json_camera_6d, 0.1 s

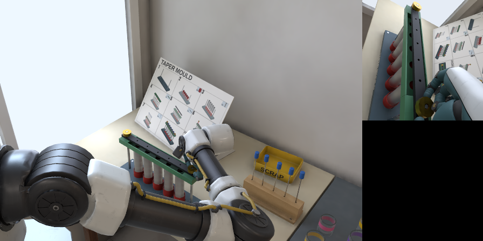R 36 158 1156, -1 83 56, -40 -51 76, 17, tips 17 24 106, 17 69 108, 7 44 70, -10 41 60, -22 41 54. Base. Camera 1729, 1 -83 -56
{"arm": {"position": [0.036, 0.158, 1.156], "rotation": [-0.915, 0.221, -0.338, -0.404, -0.514, 0.757], "gripper": 0.017, "thumb": [0.017, 0.024, 0.106], "index": [0.017, 0.069, 0.108], "middle": [0.007, 0.044, 0.070], "ring": [-0.010, 0.041, 0.060], "little": [-0.022, 0.041, 0.054]}, "base": [0.000, 0.000, 0.000]}

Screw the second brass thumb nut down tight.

{"arm": {"position": [0.036, 0.157, 1.156], "rotation": [-0.722, 0.380, -0.578, -0.692, -0.413, 0.592], "gripper": 0.017, "thumb": [0.017, 0.024, 0.106], "index": [0.017, 0.069, 0.108], "middle": [0.007, 0.043, 0.073], "ring": [-0.010, 0.040, 0.065], "little": [-0.022, 0.040, 0.056]}, "base": [0.000, 0.000, 0.000]}
